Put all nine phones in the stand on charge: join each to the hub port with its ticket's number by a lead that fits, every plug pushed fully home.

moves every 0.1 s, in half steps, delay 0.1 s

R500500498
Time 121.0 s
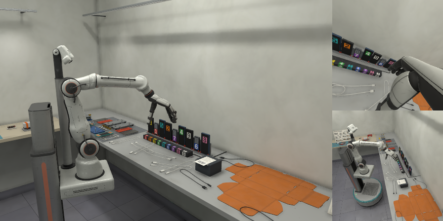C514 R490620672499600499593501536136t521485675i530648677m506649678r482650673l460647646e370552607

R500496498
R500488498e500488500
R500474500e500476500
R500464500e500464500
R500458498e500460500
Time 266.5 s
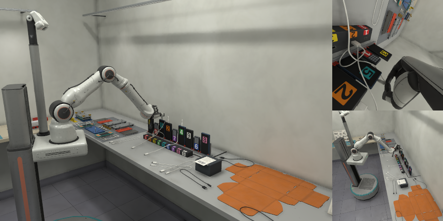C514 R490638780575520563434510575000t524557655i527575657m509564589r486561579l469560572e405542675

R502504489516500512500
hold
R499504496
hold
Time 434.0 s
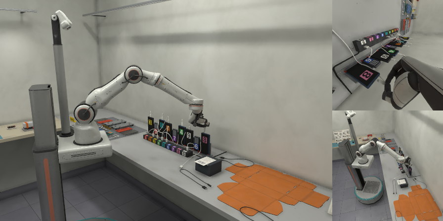C514 R566636693570558541436524574000t524556655i527575657m509564589r486561580l469559573e453538635

R507506503
R507508505
R507508505
R503508506
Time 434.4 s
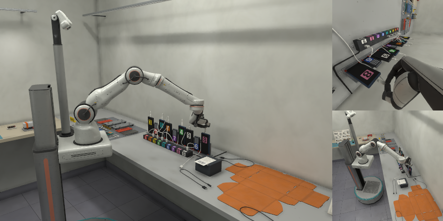C514 R567637694570559541436524573000t524556655i527575657m509564589r486561580l469559573e454540635

R501506506
R501504506
R501504506
R501502504
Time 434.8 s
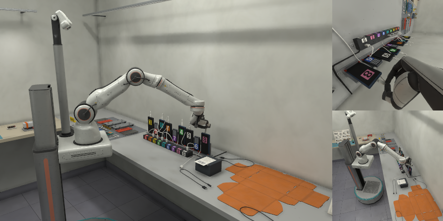C514 R568639696570559541436524574000t524556655i527575657m509564589r486561580l469559573e455541636

R500500502
R500500502
R498500502504500497500
R493500495515496490500
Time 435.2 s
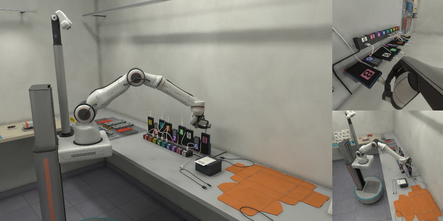C514 R569640696570559541436524574000t524556655i527574657m509564589r486561580l469559573e455542636

R490500485523492480500
R487502482528492475500
R487504484530492475500
R489504481532490475500
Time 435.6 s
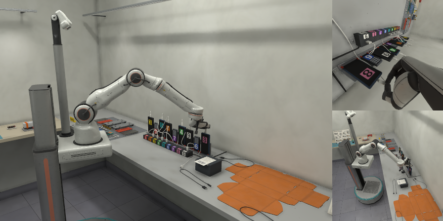C514 R567639695574543552436521574000t524556655i527574657m509564589r486561580l469559573e456542633

R491506481531492477500
R496506485527496490500
R500504488525498504500
R504504489522498513500
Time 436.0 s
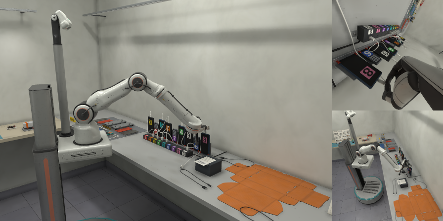C514 R566638693576520562435513575000t524556655i527574657m509564589r486561580l469559573e460549628

R502504489521498515500
R501504494
hold
hold
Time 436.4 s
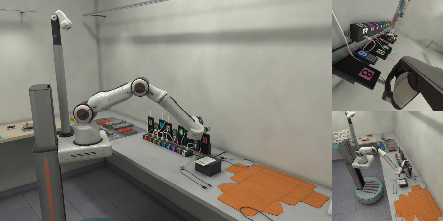C514 R567638691574518565434498575000t523556655i527574657m509564589r486561580l469559573e463555626

hold
hold
R498508498500498500500
R498512498500496500500
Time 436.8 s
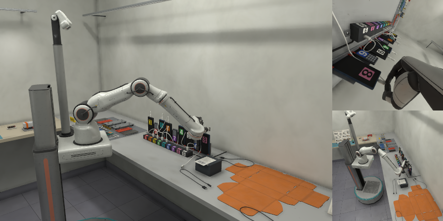C514 R567638691574518565434498575000t523556655i527574657m509564589r486561580l469559573e463555626

R498516498498496500500
R498520498498496500500
R498520498
R498520498
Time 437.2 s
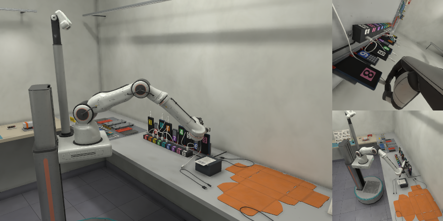C514 R567639691572518567432498573000t523557655i527575657m509564589r486561580l469559573e464558626

hold
hold
R498516500
R496510501
R496502501
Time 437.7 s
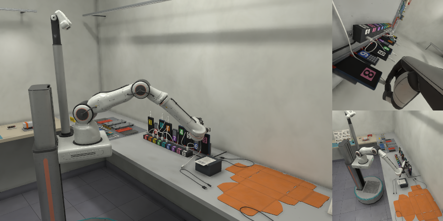C514 R567639691572518567432498573000t523557655i527575657m509564589r486561580l469559573e464558626

R498498498
R498496498
hold
hold
Rt502507496i501492495m500500501r499500501
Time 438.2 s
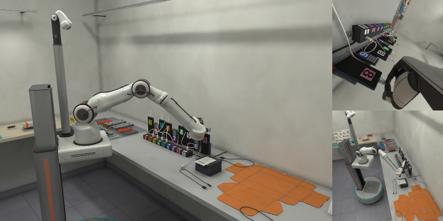C514 R567639691572518567432498573000t523557655i527575657m509564589r486561580l469559573e464557625

Rt501501497i500499497m500498507r500498506l501499502
Rt501494499i499507499m499500508r500496512l501497508
Rt501492500i499510500m499499508r500498507l501498506
Ri499509501l500499504
Ri499504501m500500503r500500503l500500502
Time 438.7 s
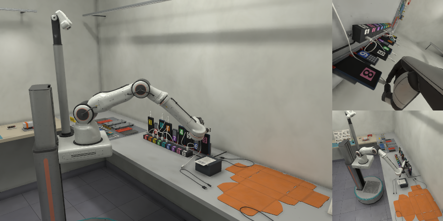C514 R567639691572518567432498573000t524552654i526581656m509563598r486558590l470556579e464557625

Rm500500503r500500503l500500502
Rm500500503r500500503l500500502
Rm500500503r500499502l500500502
R496496499m500500503l501500502
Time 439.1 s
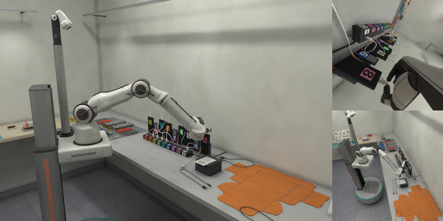C514 R567639691572518567432498573004t524548654i525585657m509562601r486558592l469556582e464557625

R491494493m500500503l501500502
R486490490
R479482481l500499501
R467466471498500502500
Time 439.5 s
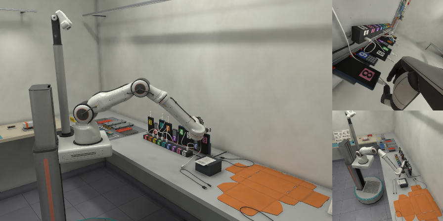C514 R565638690572518567432498573004t524548654i525585657m509562605r486557594l470556584e463555625

R460464464494504513500
R460478466484508527500
R463498471478512538500
R468512477472514543500
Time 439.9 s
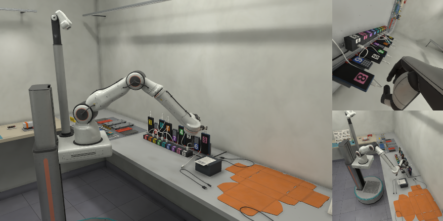C514 R558633683572529564435496576004t525548654i525585657m509562605r486557594l469555585e457543622

R468524479468514543500
R468530479466514542500
R464536477466514540500
R463540473464512538500
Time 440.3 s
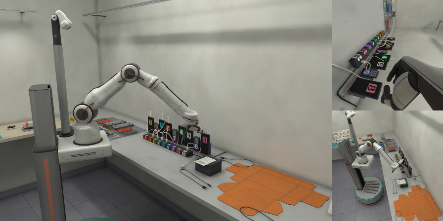C514 R551640677563562546445494583004t525548654i525585657m509562605r486557594l469555585e450534624

R461544472461510535500
R461546474461510533500
R459546474458506531500
R457548472456502529500
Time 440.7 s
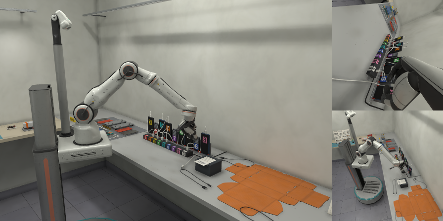C514 R541652669545587521452504588004t525548654i525585657m509562605r486557594l469555585e448532628

R457550472454500528500
R460548476453496524500
R464544479456494519500
R471536484462492516500
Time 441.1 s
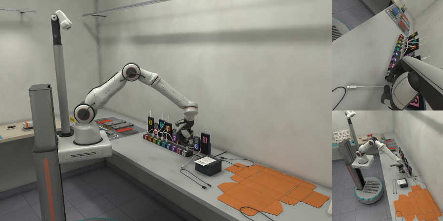C514 R532663662527596490449523583004t525548654i525585657m509562605r486557594l469555585e450535634

R478526487469494511500
R483516493479494507500
R489508496488496504500
R493504497494498503500
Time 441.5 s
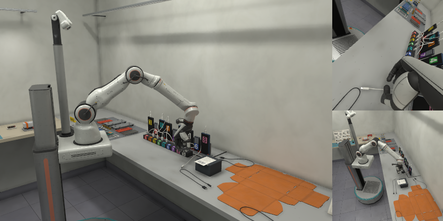C514 R527669658520593470443536574004t525548654i525585657m509562605r486557594l469555585e453539640

R496502499
R498500500498498500500
R498498500
R498498500500500500500
